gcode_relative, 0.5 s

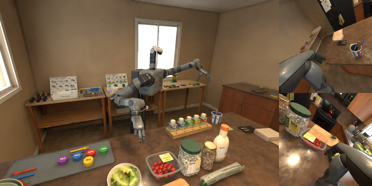R 261 -615 148, 1 2 -100, 66 -75 -1, 80, tips 16 -2 124, 28 95 125, 6 95 124, -13 41 66. L 513 382 359, 1 -1 -100, -100 0 -1, 96, tips 17 13 122, 29 -106 123, 6 -107 125, -18 -107 121. Base. Camera 626 -1273 701, -47 82 -32, 87 50 1

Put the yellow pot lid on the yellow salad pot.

T1 G91 G1 X-104.6 Y-105.8 Z-6.4 A0.2 B0.2 C-22.9 S80.0
